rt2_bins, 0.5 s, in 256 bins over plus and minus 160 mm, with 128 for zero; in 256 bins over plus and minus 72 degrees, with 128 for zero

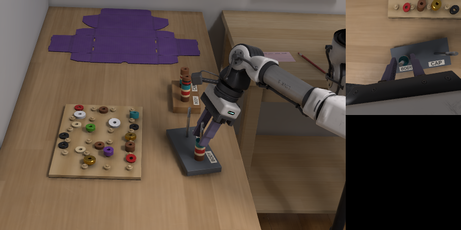R 599 162 84, 38 17 -91, 42 -91 0, 35. Base. Camera 570 1344 866, 7 -85 -52, -99 -12 6

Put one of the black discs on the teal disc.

0 159 130 190 128 128 139 174 128 128 128
